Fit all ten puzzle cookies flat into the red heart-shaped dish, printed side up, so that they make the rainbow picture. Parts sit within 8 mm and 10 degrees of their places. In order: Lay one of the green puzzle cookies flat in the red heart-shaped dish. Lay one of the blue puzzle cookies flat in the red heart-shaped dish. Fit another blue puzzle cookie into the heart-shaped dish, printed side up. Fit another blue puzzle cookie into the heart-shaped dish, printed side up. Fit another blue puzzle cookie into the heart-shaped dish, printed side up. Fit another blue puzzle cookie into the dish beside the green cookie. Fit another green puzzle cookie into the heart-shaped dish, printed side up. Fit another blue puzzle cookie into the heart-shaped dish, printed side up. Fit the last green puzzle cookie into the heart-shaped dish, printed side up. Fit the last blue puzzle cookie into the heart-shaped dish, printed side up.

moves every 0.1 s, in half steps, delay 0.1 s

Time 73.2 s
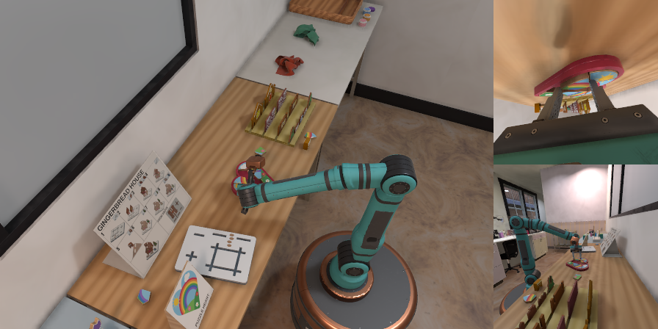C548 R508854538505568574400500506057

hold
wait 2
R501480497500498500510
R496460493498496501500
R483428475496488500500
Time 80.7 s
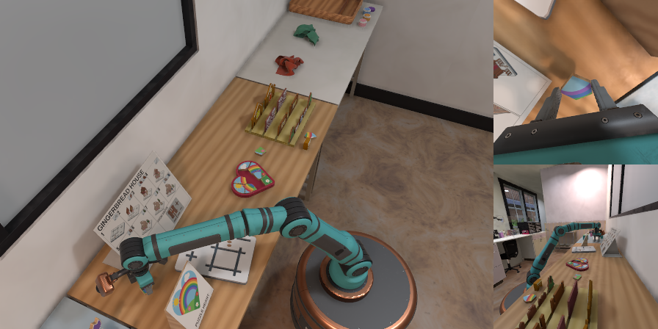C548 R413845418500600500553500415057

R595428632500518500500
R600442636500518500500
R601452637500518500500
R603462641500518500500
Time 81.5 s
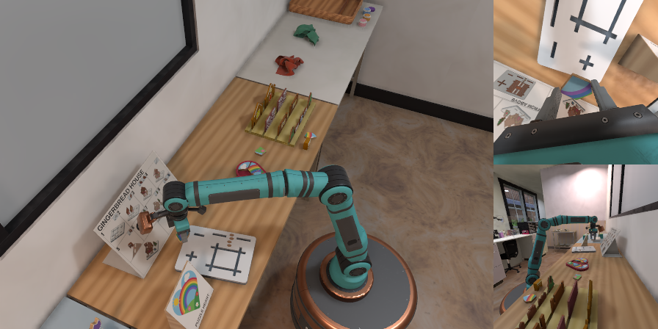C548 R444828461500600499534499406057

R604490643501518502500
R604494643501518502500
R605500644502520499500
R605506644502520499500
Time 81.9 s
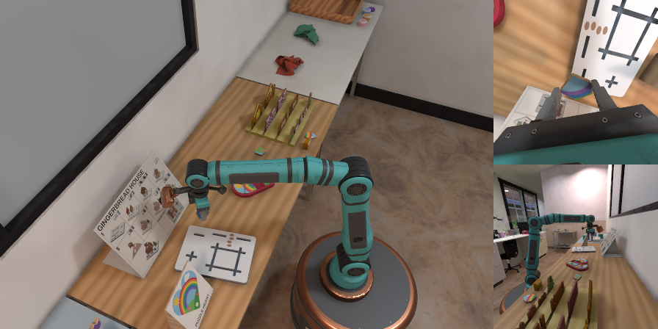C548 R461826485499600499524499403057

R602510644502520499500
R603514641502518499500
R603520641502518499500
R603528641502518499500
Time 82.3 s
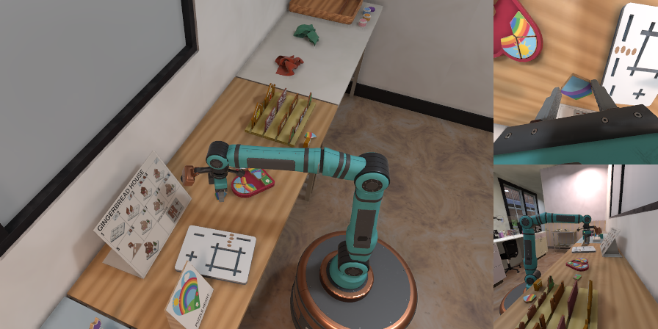C548 R478828508499600499513499401057

R600534640502520499500
R598546637502518499500
R595556632502518499500
R585572619502516499500
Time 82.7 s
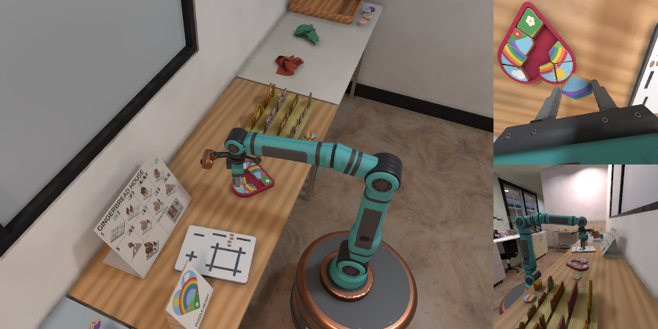C548 R495834531500600499502499400057

R571580600503514501500
R549578568
R529564539
R513540518502502499500
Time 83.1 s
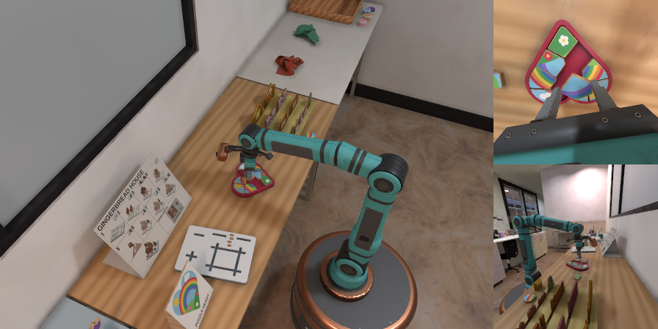C548 R507846549499600499493499400057

hold
hold
hold
hold
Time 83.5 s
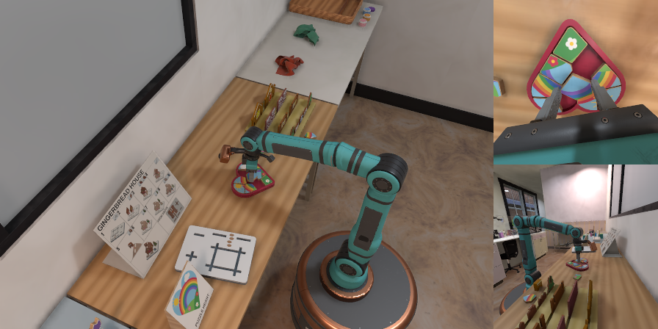C548 R509852551500600500492500400057

hold
R501498497
R500498496
hold
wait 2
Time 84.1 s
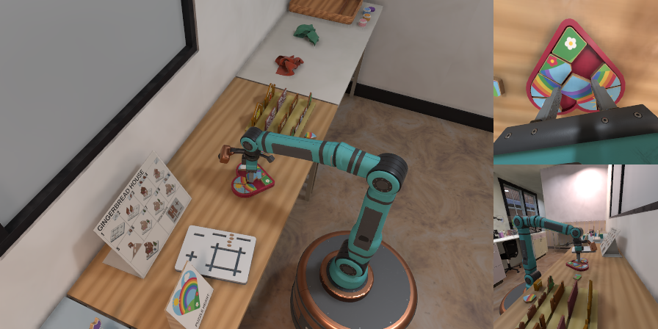C548 R509852551500600500493500400057

R502502496
R502506496
R502508496
R502510499
R502510499
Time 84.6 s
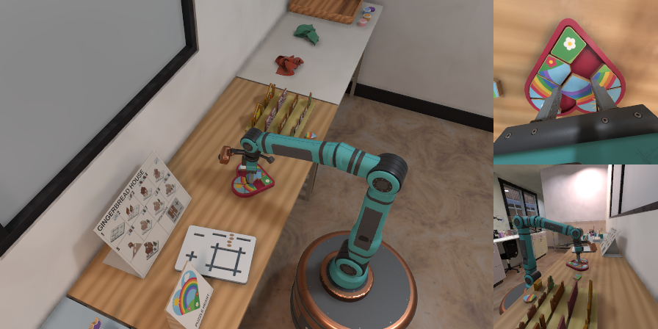C548 R509853550500600500493500400057

R502510499
R502508499
R502506499
hold
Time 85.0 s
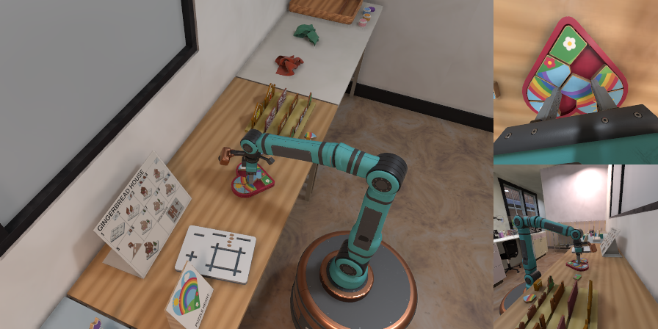C548 R509855551500600500493500400057

hold
hold
R502498499500500500505
hold
hold
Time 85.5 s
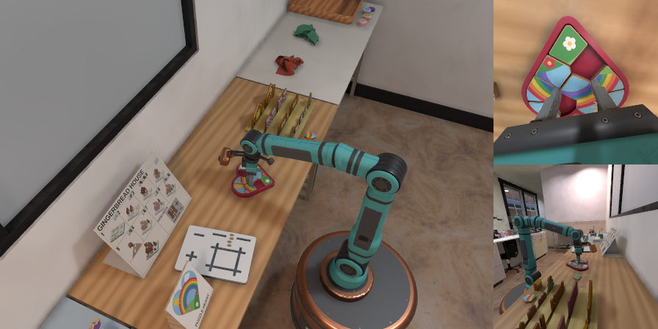C548 R509855551500600500493500400062

hold
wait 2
R503484501500498500505
R505470511
R511456538500496500500
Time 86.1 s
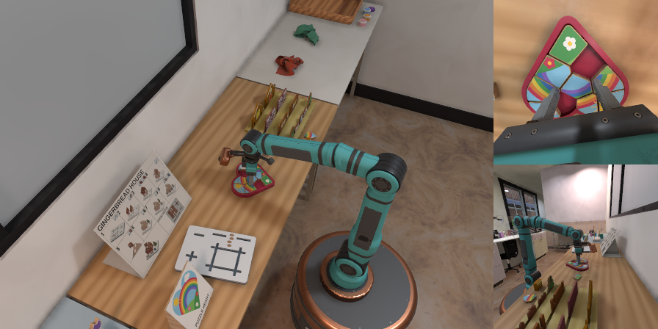C548 R509855551500600500493500400067

R519452568500494500500
R526458604501490502500
R533472630500488500500
R538488646500488500500
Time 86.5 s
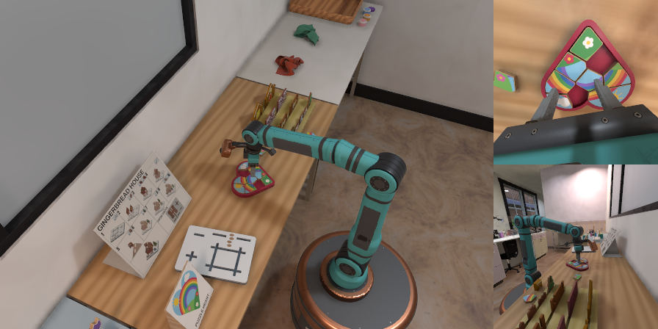C548 R511848560500600499496499400067

R538504650502488499500
R537514640502488499500
R533522623502488499500
R525526590
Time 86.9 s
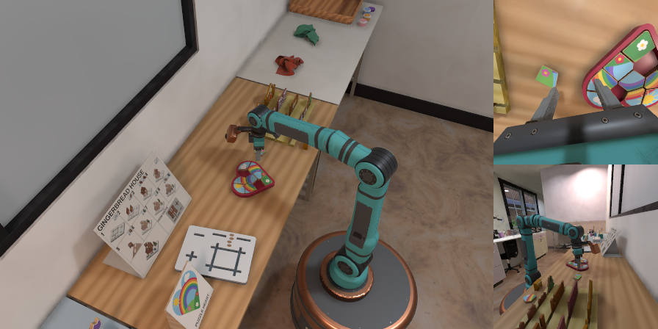C548 R517848584500600499503499400067

R517526558503494501500
R510518527
hold
hold
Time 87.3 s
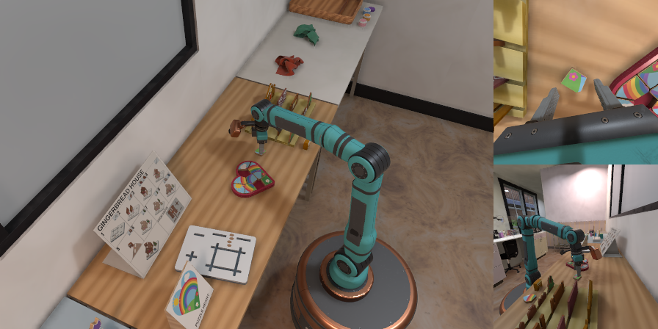C548 R520852596500600500507500400067

R502498499500500500500
hold
hold
R501504497
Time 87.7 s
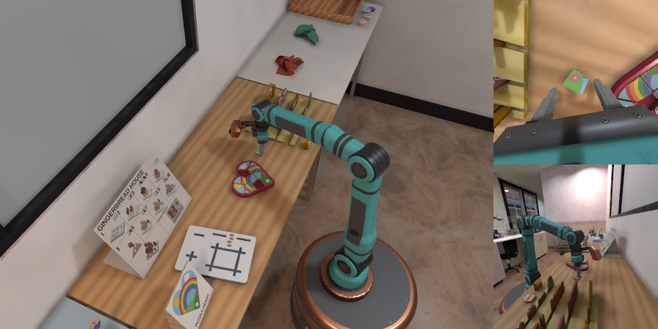C548 R520853597500600500507500400067

R501514497500498500500
R501524497
R502530499
R502526499
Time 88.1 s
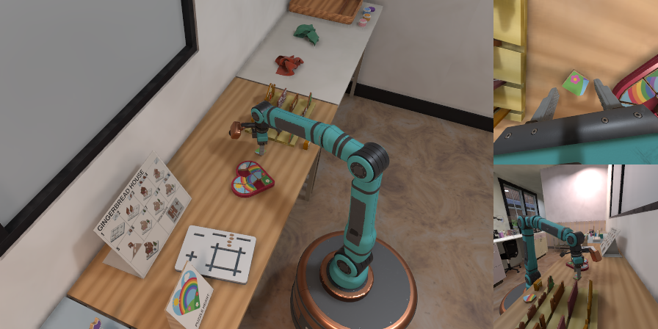C548 R520855597500600500508500400067

R502518499
R501508497
R501502497
hold
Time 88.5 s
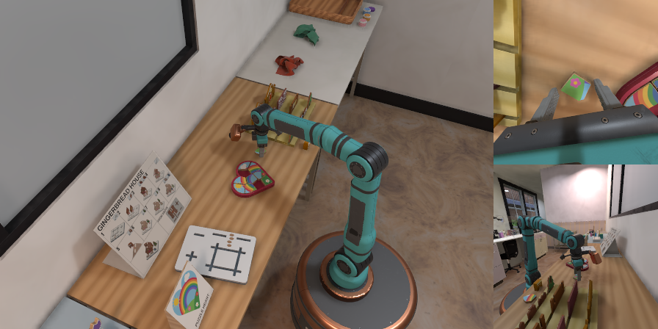C548 R520859597500600500508500400067

hold
R502498499500500500491
hold
hold
hold
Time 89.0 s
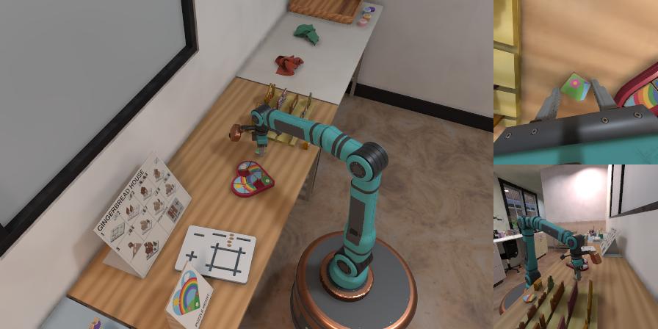C548 R520859597500600500508500400058

hold
hold
R501496497500500500497
hold
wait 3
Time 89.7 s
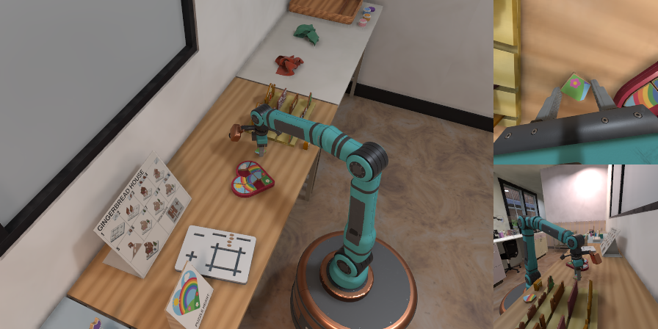C548 R520859597500600499508499400056

hold
R503480493501504502500
R502464485500512500500
R500444462500534500500
R499438437500560500500
R499442414500582500500
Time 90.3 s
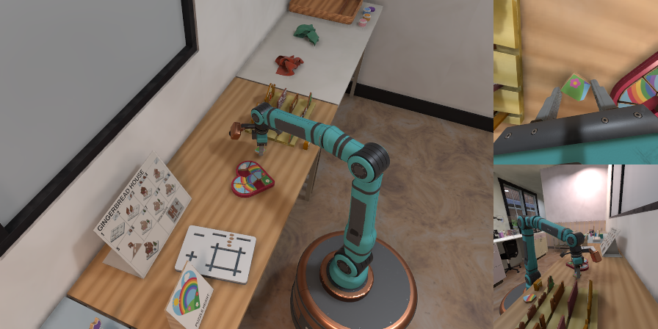C548 R520855595500600499501499400056

R498454398500594500500
R497468392500600500500
R496478390500604500500
R496486390500604500500
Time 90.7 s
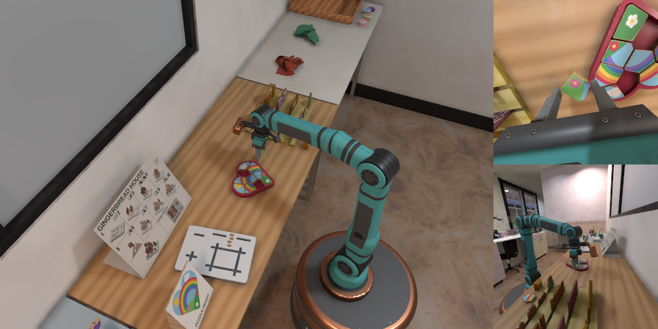C548 R519847580500600500453500412056

R496492390500604500500
R496500390500604500500
R497506392500604500500
R497514396498598501500
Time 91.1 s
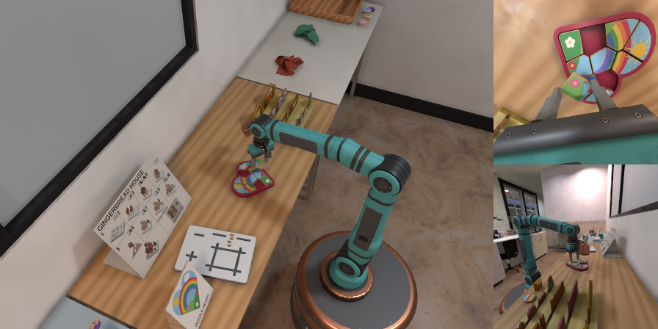C548 R518845562500600500412500453056

R496522406498590501500
R497528427498568501500
R498528452499548498500
R500522474499526498500
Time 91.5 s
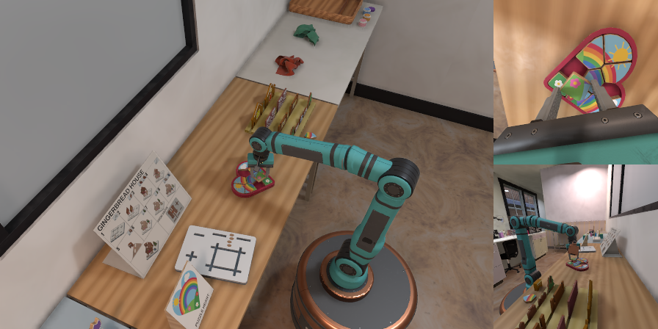C548 R517849546499600500400499504056

R502510487
hold
hold
R502498499
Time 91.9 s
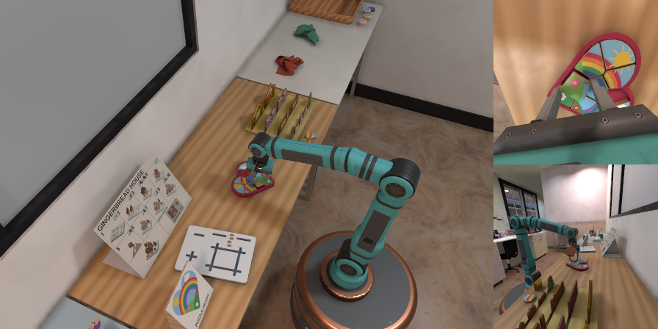C548 R517852543500600500401500515056

hold
R502500499
R501504497
R501508497
R501510497
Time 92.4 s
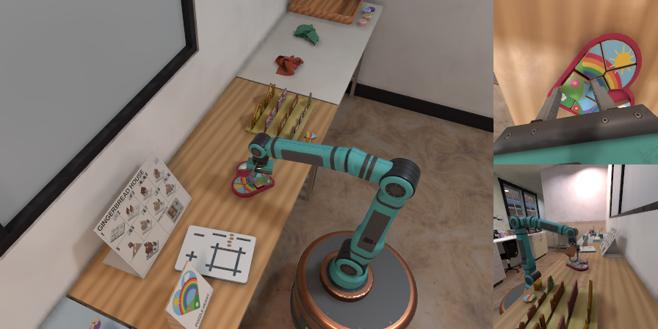C548 R517852543500600500401500515056

R502510499
R502510499
R502508499
R502506499
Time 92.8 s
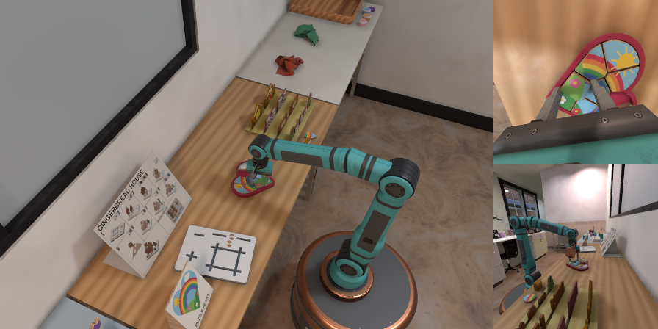C548 R517854543500600500401500515056

hold
hold
hold
R502498499500500500505
hold
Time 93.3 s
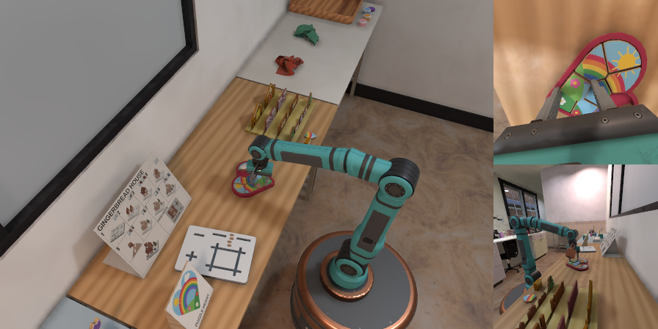C548 R517855543500600500401500515056

hold
hold
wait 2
R504482500501500502494
R506460501501502502500
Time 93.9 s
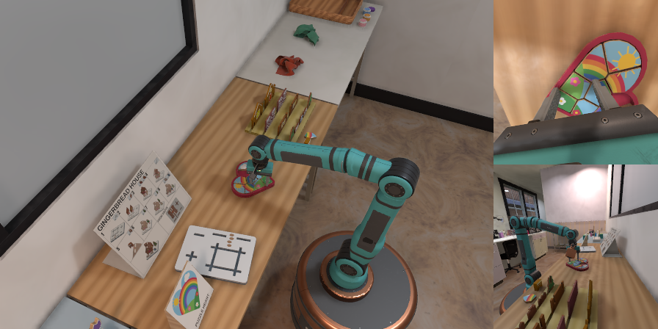C548 R517855543500600500401500515061

R510422508500508500500
R519392519500514500500
R533370538500528500500
R550364558500544500500
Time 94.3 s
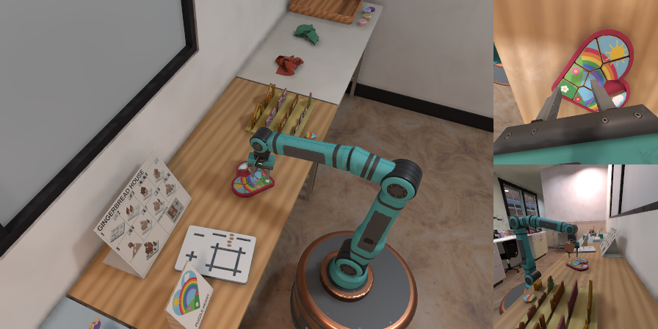C548 R519843545500600500402500520055

R568372580500560500500
R581390598500574500500
R594412611500584500500
R602432620499590498500
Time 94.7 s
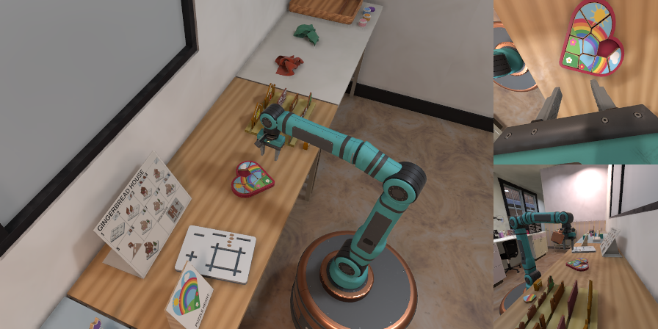C548 R530822558499600500415499552055

R606454627499596498500
R609472632499598498500
R612490636501600497500
R613506635501600497500
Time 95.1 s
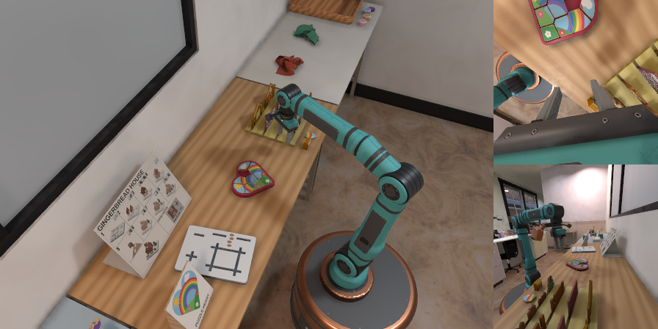C548 R546815579499600499454500589055

R611522634501600497500
R608538631502598499500
R606556627502596499500
R603572622502592499500
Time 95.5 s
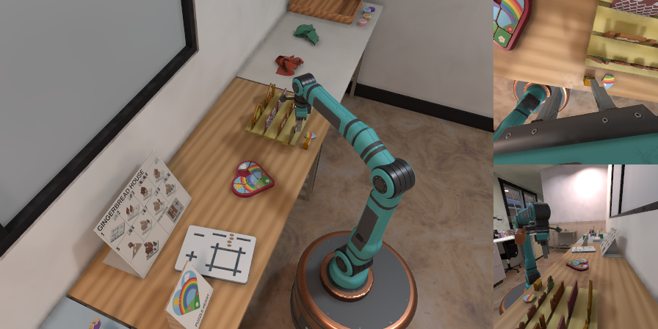C548 R564818601499600499508501600055

R594594611501584497500
R584610599501574497500
R567624579501558497500
R549626557502544499500
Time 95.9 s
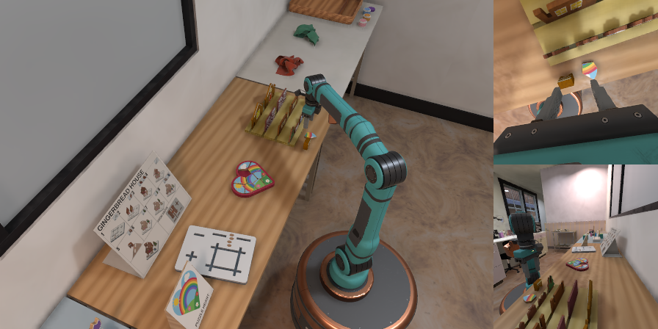C548 R579834619499600500553501585055

R530606533502526499500
R516578514
R509544504
R504518500500502500500
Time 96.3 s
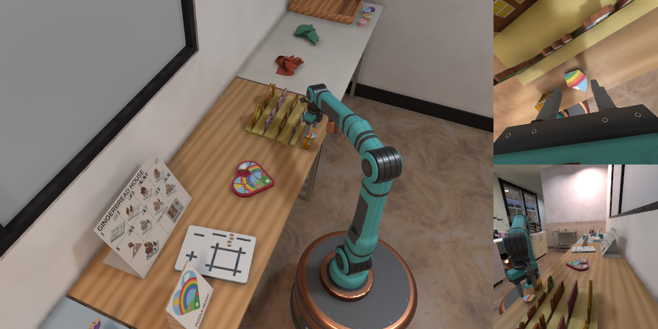C548 R584851625500600500565500576055

hold
hold
hold
R501508497
R501518497
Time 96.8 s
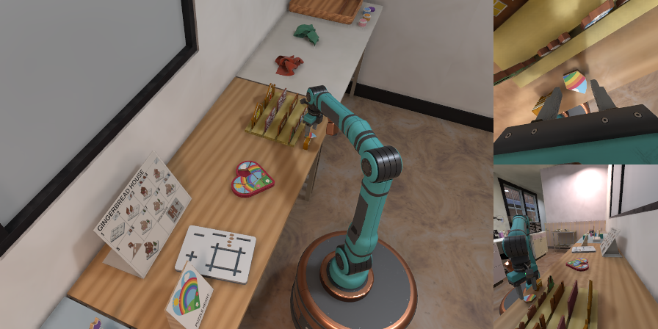C548 R584852625500600500566500576055

R501528497
R502530499
R502524499
R502518499
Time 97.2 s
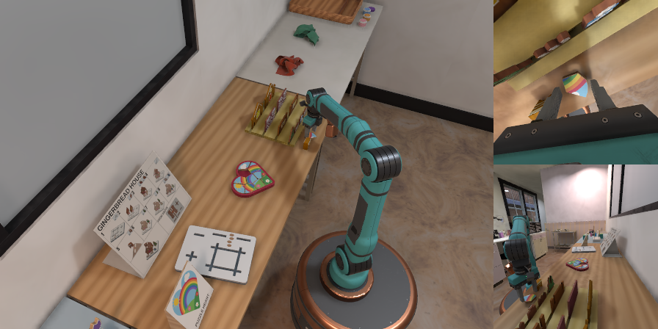C548 R584856625500600500565500576055

hold
hold
hold
hold
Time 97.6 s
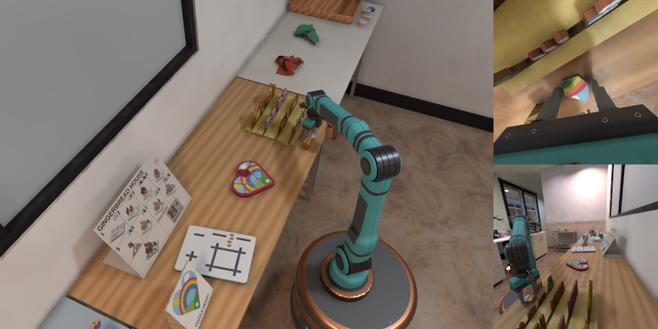C548 R584859625500600500565500576055

R503498498500500500492
hold
hold
hold
R501496497
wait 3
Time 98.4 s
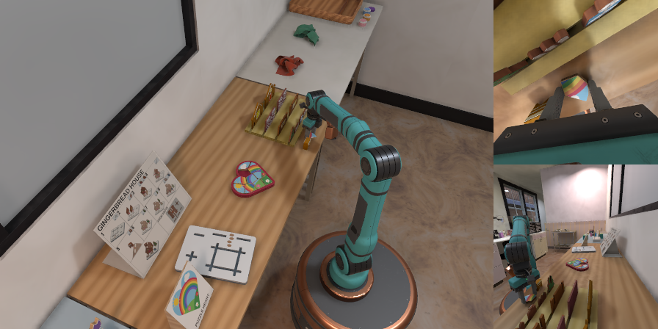C548 R584859625500600500565500576047

R502498499500500500497
hold
hold
hold
R501482497
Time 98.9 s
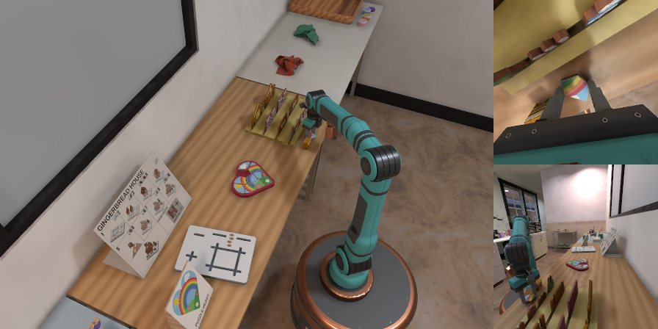C548 R584859625500600499565501576046

R498460497500498500500
R488424496501492502500
R475396494501482502500
R452374490500466500500
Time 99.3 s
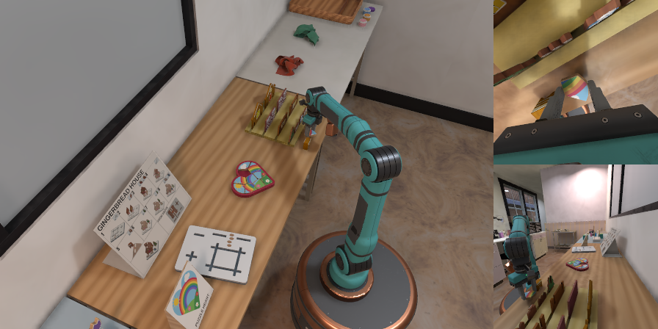C548 R583852625500600499564501577046

R428366486502448499500
R404372477502430499500
R388386470501416502500
R378406462500408500500
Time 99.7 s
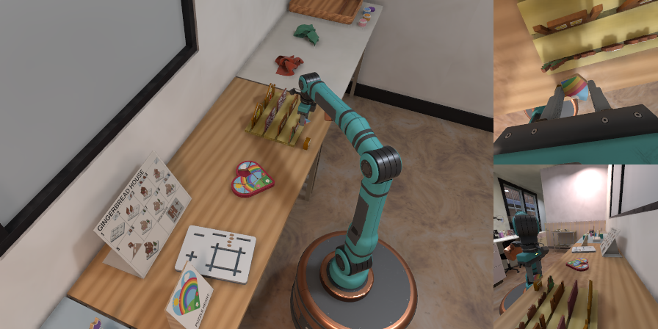C548 R571831623500600500538500593046

R374424455498404501500
R377442449500402500500
R380454442499400503500
R387468435499400503500
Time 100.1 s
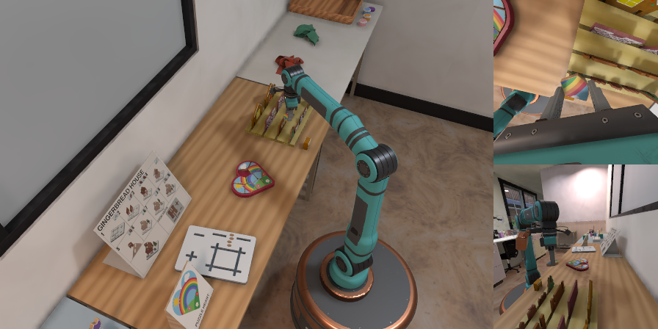C548 R550819616501600500484500599046

R392476431499400503500
R396488423501400502500
R400496418501400502500
R408504411501402502500
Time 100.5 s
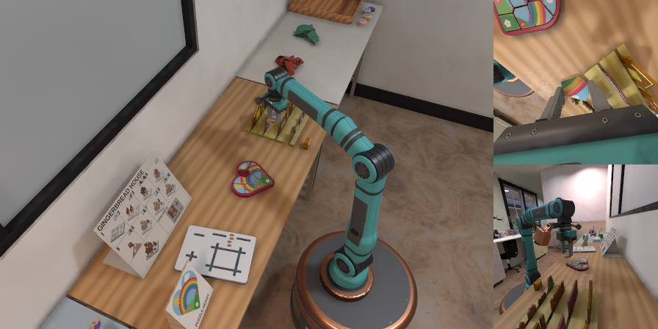C548 R532816605501600500432500574046

R412512406499402503500
R418524400499402503500
R421534394498402501500
R426550388500402500500
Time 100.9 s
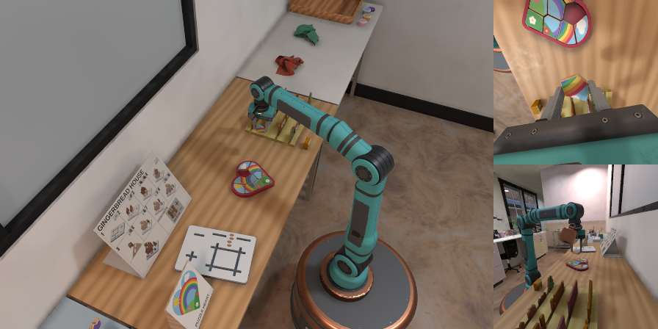C548 R517818589500600500403500525046

R430564383501402502500
R439586382499406503500
R448602389499414503500
R462616408498432501500
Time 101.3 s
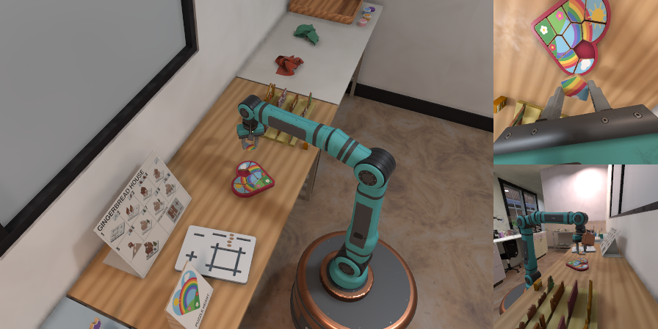C548 R505830571500600500405500470046

R474618431498452501500
R487600456498472501500
R494574475499486503500
R500542488
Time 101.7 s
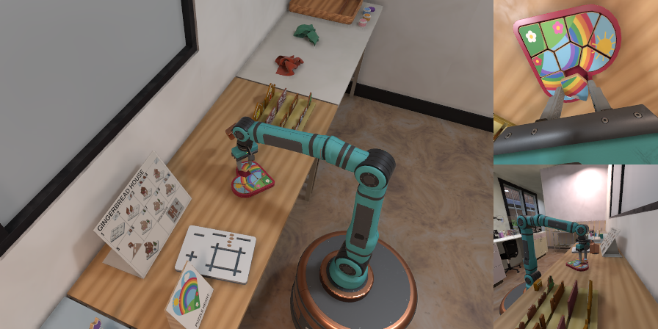C548 R500848560500600500416500445046

hold
R502504499500500500500
hold
hold
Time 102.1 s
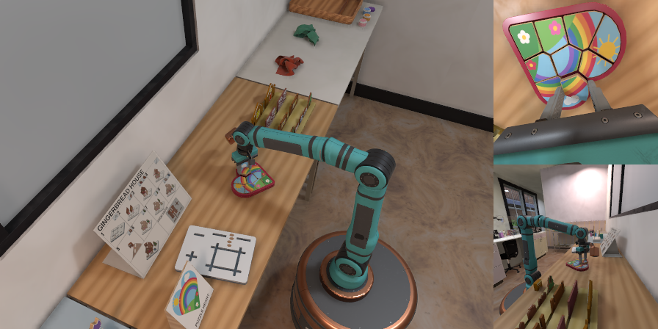C548 R500852559500600500417500444046

hold
R502502499
R502504496
R502508496
R501510497
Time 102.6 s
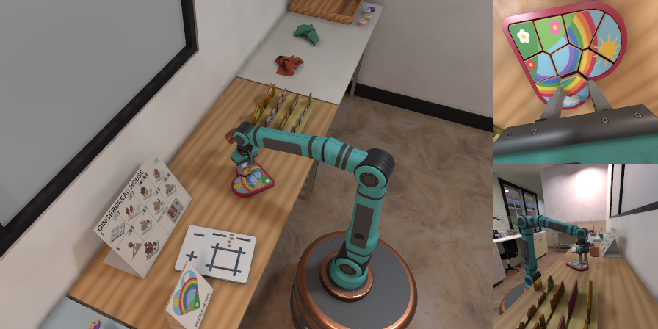C548 R500852559500600500417500444046

R502510499
R502508499
R502506499
R501504497
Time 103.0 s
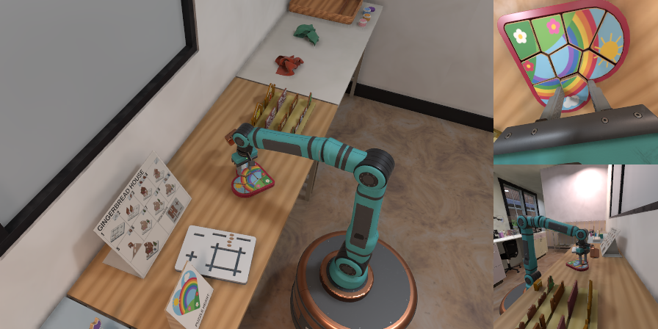C548 R500854559500600500417500444046

hold
R501500497
hold
hold
R502498499500500500505
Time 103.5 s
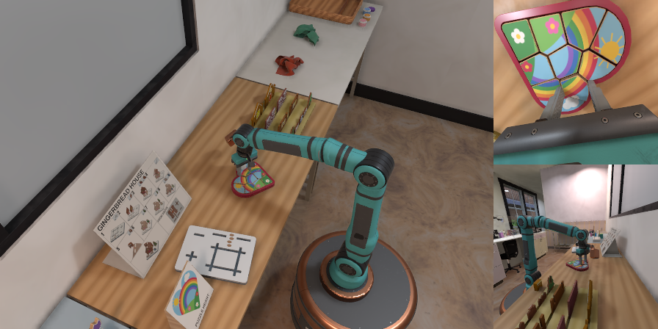C548 R500855559500600500417500444046

hold
hold
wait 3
R502482496500500500525
R506464494
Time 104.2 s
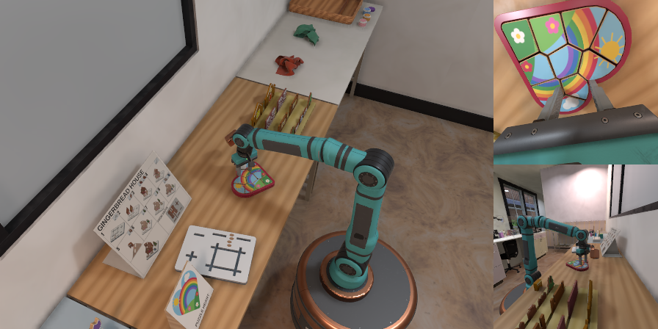C548 R500855559500600500417500444051

R511432484
R520406471
R529390456
R535390450
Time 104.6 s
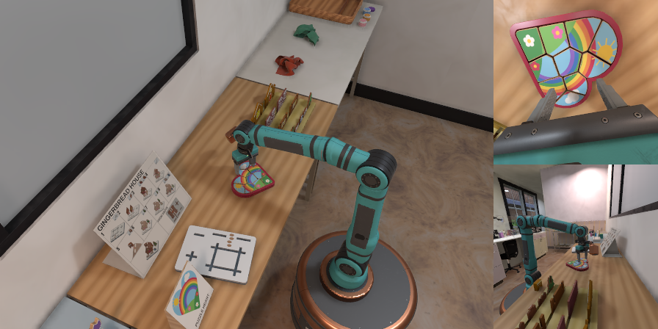C548 R502847557500600499417500444076

R530410458
R520434471
R509462485500500500500
hold
